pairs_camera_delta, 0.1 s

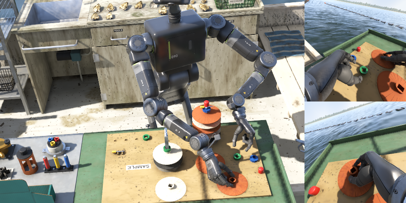R 354 352 1897, 80 56 22, -24 63 -74, 24, tips 16 20 125, 15 74 126, 7 43 74, -10 41 66, -21 39 59. L 424 215 2025, -33 94 3, -82 -31 47, 30, tips 15 -16 125, 15 -78 126, 7 -44 74, -10 -40 66, -21 -39 60. Base. Camera 1538, -8 -77 -64

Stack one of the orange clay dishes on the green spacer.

R: position x=+0 y=+1 z=+1 grip=-7 thumb thumb_x=-1 thumb_y=+5 thumb_z=+0 index index_x=-1 index_y=-6 index_z=+0 middle middle_x=+0 middle_y=+0 middle_z=+0 ring ring_x=+0 ring_y=+0 ring_z=+0 little little_x=+0 little_y=+0 little_z=-1 | L: position x=+0 y=+0 z=+0 grip=+1 thumb thumb_x=+0 thumb_y=+1 thumb_z=+0 middle middle_x=+0 middle_y=+0 middle_z=-1 ring ring_x=+0 ring_y=+0 ring_z=+0 little little_x=+0 little_y=+0 little_z=+0 | base forward=+0 left=+0 turn_left=+0.0
